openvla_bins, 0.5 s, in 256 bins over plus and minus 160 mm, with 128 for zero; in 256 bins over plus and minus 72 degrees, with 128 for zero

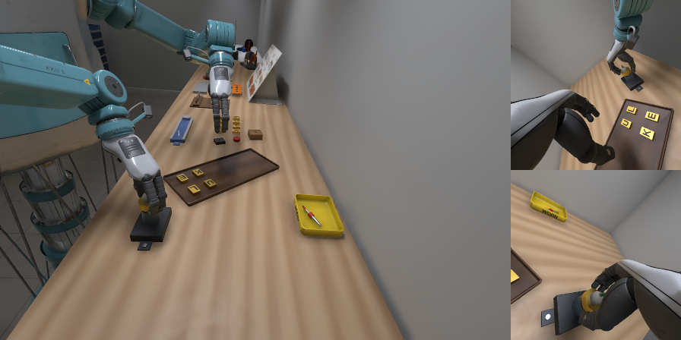R -222 62 515, -10 84 53, 71 43 -55, 46, tips 15 17 124, 21 78 125, 4 77 125. L -100 -127 658, -9 84 53, -25 -54 81, 59, tips 15 -10 124, 21 -84 126, 4 -84 125. Base. Camera 423, 9 -84 -53

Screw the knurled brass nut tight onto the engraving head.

128 128 128 134 70 92 120 128 128 128 128 127 128 128 128 128 128 128 128 128 128 128 158 128 128 128 128 128 128 128 128 128 128 128 128
